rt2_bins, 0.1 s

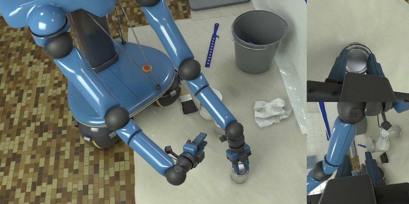R 594 55 324, -34 89 -30, 28 -20 -94, 30. L 719 174 98, 36 -6 -93, -18 -98 0, 40. Camera 1142 -444 1576, -53 29 -80, 60 79 -11

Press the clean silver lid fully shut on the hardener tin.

0 129 125 132 128 128 128 65 132 128 142 128 128 128 147
